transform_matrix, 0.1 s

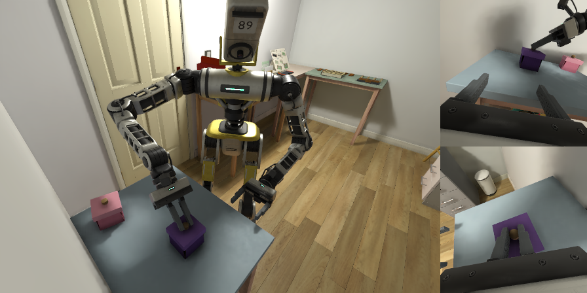R 580 -95 91, 52 54 -66, 71 -70 -1, 18. L 443 80 28, 82 -56 -7, -56 -83 0, 95. Base. Camera 919 32 590, -83 -9 -55, -12 99 3
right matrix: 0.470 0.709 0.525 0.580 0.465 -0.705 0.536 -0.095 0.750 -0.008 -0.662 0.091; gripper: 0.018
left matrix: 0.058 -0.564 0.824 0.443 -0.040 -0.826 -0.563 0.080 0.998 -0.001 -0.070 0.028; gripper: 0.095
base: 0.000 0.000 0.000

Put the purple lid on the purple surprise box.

right matrix: 0.472 0.704 0.530 0.589 0.463 -0.710 0.531 -0.111 0.750 -0.005 -0.661 0.091; gripper: 0.013
left matrix: 0.055 -0.564 0.824 0.443 -0.042 -0.826 -0.563 0.080 0.998 -0.004 -0.069 0.028
